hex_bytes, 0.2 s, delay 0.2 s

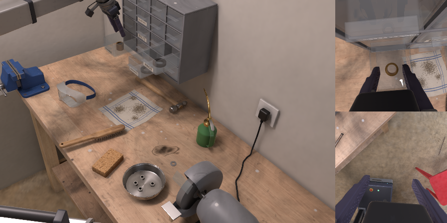R 7 712 235, 0 100 0, -11 0 -99, 80. L -171 698 1329, 28 94 22, 62 0 -78, 42. Camera 995, 3 65 76, 100 -5 0

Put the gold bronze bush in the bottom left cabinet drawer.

800800800800800800000638801757800800800057
